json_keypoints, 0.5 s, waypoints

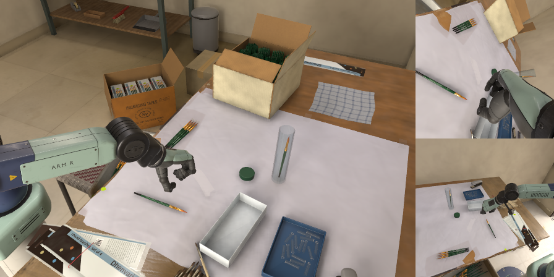R 206 -480 99, -10 -29 -95, 99 -10 -8, 9, tips 18 30 106, 18 64 108, 6 43 74, -10 40 66, -21 39 60. Camera -300 -812 781, 68 33 -66, 43 -90 -1
{"arm": {"points": [218.3, -445.1, 213.2, 191.5, -478.9, 100.3, 220.1, -481.8, 98.1], "thumb": [17.9, 29.8, 106.3], "index": [17.8, 63.8, 107.7], "middle": [6.4, 43.4, 74.0], "ring": [-9.8, 40.2, 65.9], "little": [-21.4, 38.7, 59.8]}}

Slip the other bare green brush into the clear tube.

{"arm": {"points": [197.6, -430.1, 142.2, 183.4, -429.3, 22.2, 212.3, -429.3, 22.2], "thumb": [17.9, 29.7, 106.3], "index": [17.8, 63.7, 107.7], "middle": [6.3, 43.7, 73.6], "ring": [-9.8, 40.1, 65.9], "little": [-21.2, 38.6, 59.7]}}
